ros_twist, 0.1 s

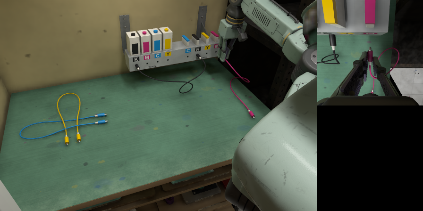R 692 -434 141, 14 -4 -99, -32 -95 -1, 12. Base. Camera 128 339 628, 61 -47 -63, -61 -79 0

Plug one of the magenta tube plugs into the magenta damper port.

twist: {linear: {x: 0.010, y: -0.003, z: -0.007}, angular: {x: -0.01, y: 0.07, z: 0.02}}
gripper: {position: 0.000}
cmd_vel: {linear: {x: 0.000, y: 0.000}, angular: {z: 0.00}}
